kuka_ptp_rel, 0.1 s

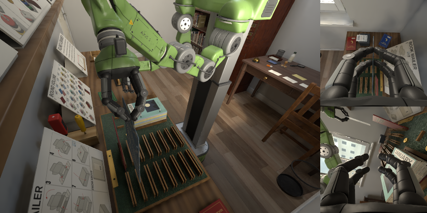R joints 8 -12 61 41 129 -121 112, 500 -5 197, 1 100 -3, 32 -3 -95, 20, tips 19 -18 146, 18 18 146, -18 19 146, -18 -18 146. L joints 13 54 53 25 77 146 -96, 614 483 463, 1 67 -74, 100 -1 1, 0, tips 18 7 146, 18 -6 146, -18 -8 146, -18 6 146. Torso joints 727. Base. Camera 655 717 695, -33 -67 -66, -91 40 5

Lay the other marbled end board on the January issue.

R: PTP_REL {A1 -1.90, A2 0.36, A3 1.18, A4 1.99, A5 -0.98, A6 2.25, A7 -2.54}
R: GRIP(20.7)
L: PTP_REL {A1 0.45, A2 -4.72, A3 6.28, A4 -0.08, A5 -1.97, A6 2.03, A7 -3.12}
